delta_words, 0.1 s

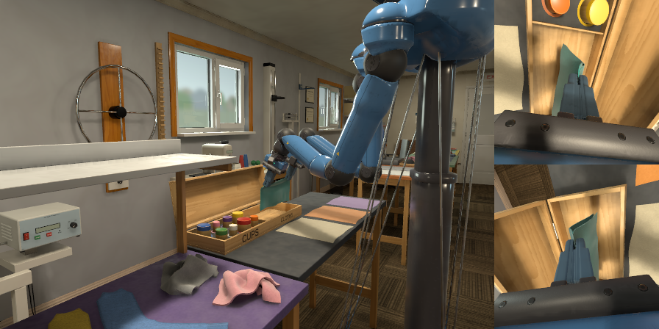R 200 247 1578, -35 91 24, 75 42 -51, 2. L 86 248 1413, -34 91 24, -75 -42 51, 2. Base. Camera 441, 0 12 99, 100 1 0

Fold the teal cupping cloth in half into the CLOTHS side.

R left 22 down 2 away 16 tipaway 0 close 2 L left 23 down 2 away 15 tipaway 0 close 1 B500500500
